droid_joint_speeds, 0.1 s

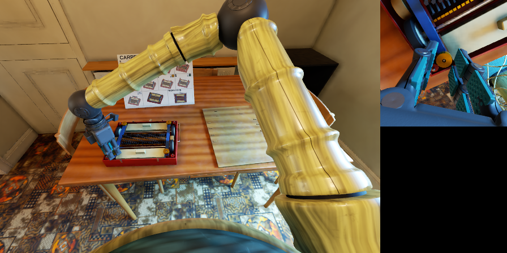R joints 116 1 66 103 -67 -63 -38, 564 245 855, 0 1 -100, -77 -64 0, 29. Torso joints 523. Base. Head -8 44. Camera 132 -13 1375, 71 -11 -70, -15 -99 0

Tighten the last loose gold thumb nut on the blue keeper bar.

[-0.01, 0.01, 0.00, 0.00, 0.00, 0.00, -0.03, 0.74, 0.000, 0.000, 0.000, 0.00, 0.00, 0.00]
